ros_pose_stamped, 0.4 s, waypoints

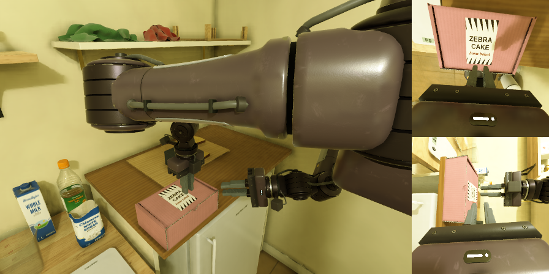R 410 11 1049, 82 54 -21, 17 11 98, 16. L 509 81 1037, 0 0 -100, 6 -100 0, 13. Base. Camera 72 444 1472, 64 -65 -41, -71 -70 0
right_pose: {position: {x: 0.4101, y: 0.0109, z: 1.0486}, orientation: {x: 0.369, y: 0.684, z: 0.554, w: 0.299}}
right_gripper: {position: 0.0163}
left_pose: {position: {x: 0.5089, y: 0.0808, z: 1.0369}, orientation: {x: 1.000, y: 0.029, z: 0.000, w: 0.001}}
left_gripper: {position: 0.0130}
base: {forward: 0.0000, left: 0.0000, turn_left: 0.000}

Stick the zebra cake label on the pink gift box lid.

right_pose: {position: {x: 0.4094, y: 0.0109, z: 1.0486}, orientation: {x: 0.369, y: 0.684, z: 0.554, w: 0.299}}
left_pose: {position: {x: 0.5080, y: 0.0814, z: 1.0958}, orientation: {x: 1.000, y: 0.028, z: -0.001, w: 0.001}}
left_gripper: {position: 0.0300}
base: {forward: -0.0001, left: 0.0001, turn_left: 0.000}
